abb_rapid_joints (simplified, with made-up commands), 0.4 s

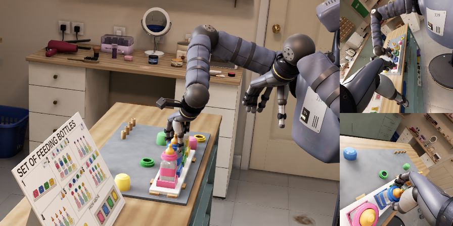R joints 110 21 -118 101 92 -102 160, 498 -164 122, 1 0 -100, 6 -100 0, 42, tips 9 17 124, 25 73 125, 7 75 125, -10 43 56, -22 41 51. L joints 95 64 -55 115 127 -90 -21, 370 200 342, 0 0 -100, -9 100 0, 96, tips 15 12 123, 21 -106 124, 4 -106 125, -13 -107 122, -28 -104 102. Torso joints 662. Camera 1022 1429 784, -29 -91 -32, -96 28 7
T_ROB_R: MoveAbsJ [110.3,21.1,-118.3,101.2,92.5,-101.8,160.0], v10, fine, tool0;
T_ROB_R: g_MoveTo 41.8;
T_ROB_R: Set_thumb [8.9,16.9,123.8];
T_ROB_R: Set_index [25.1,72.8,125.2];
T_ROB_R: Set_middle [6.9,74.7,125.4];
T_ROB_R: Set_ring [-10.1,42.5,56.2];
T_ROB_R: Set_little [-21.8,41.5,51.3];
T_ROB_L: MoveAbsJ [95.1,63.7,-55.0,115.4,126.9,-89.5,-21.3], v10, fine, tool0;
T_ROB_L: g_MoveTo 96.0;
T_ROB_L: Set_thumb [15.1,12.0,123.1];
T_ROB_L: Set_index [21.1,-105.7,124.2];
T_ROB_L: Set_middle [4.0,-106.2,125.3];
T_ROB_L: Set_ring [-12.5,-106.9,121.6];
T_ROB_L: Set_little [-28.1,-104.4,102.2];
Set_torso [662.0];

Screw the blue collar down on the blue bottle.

T_ROB_R: MoveAbsJ [110.7,18.2,-120.8,93.5,102.7,-102.7,169.6], v80, fine, tool0;
T_ROB_R: g_MoveTo 24.8;
T_ROB_R: Set_thumb [24.9,39.3,119.9];
T_ROB_R: Set_index [21.5,61.8,123.4];
T_ROB_R: Set_middle [5.6,64.7,123.4];
T_ROB_R: Set_ring [-10.5,42.0,56.6];
T_ROB_R: Set_little [-21.3,41.1,51.7];
T_ROB_L: MoveAbsJ [95.1,63.4,-55.1,115.2,126.8,-89.6,-21.2], v10, fine, tool0;
